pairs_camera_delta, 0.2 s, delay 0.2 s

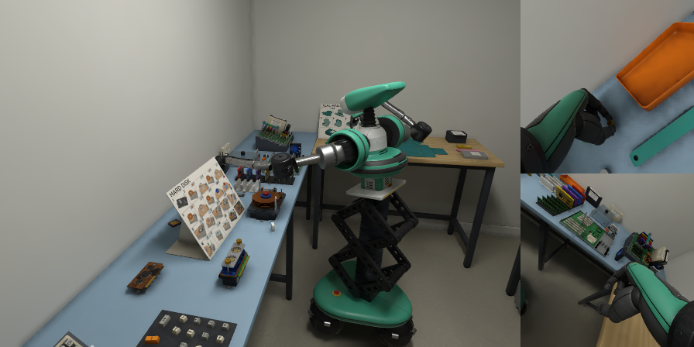R 617 -285 2135, 2 93 37, -97 -7 24, 15, tips 15 26 124, 16 68 125, 6 44 75, -10 40 66, -21 39 60. L -282 102 1768, 2 93 36, 97 7 -24, 1, tips 15 -34 124, 16 -57 125, 6 -43 71, -10 -40 63, -22 -39 57. Base. Camera 762, -2 -93 -37

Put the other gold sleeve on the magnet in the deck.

R: position x=+0 y=+0 z=+0 grip=-1 thumb thumb_x=+0 thumb_y=+0 thumb_z=+0 index index_x=+0 index_y=+0 index_z=+0 middle middle_x=+0 middle_y=+0 middle_z=+0 ring ring_x=+0 ring_y=+0 ring_z=+0 little little_x=+0 little_y=+0 little_z=+0 | L: position x=+49 y=-50 z=-22 rotation rx=+0.1 ry=+2.1 rz=+0.7 grip=-1 thumb thumb_x=+1 thumb_y=-6 thumb_z=-2 index index_x=+1 index_y=+7 index_z=-2 middle middle_x=+0 middle_y=+0 middle_z=-4 ring ring_x=+0 ring_y=-1 ring_z=-3 little little_x=+1 little_y=-1 little_z=-3 | base forward=+0 left=+0 turn_left=+0.0
